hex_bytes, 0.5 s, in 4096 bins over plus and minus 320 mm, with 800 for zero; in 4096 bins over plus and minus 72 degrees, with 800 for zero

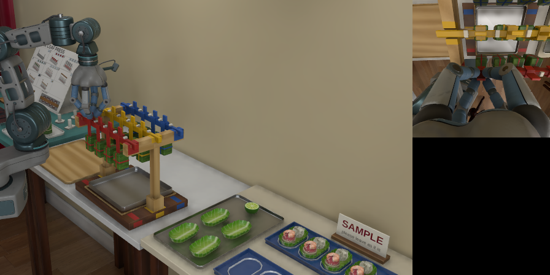R -350 573 1521, 0 100 0, -6 0 -100, 16, tips 0 -17 156, 16 0 156, 0 17 156, -17 0 157. Base. Camera 879, 1 39 92, 100 -3 0

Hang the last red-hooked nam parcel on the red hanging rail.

7FC7F9791800800800DBE8007F680781080080680080B8067F6800806800800800
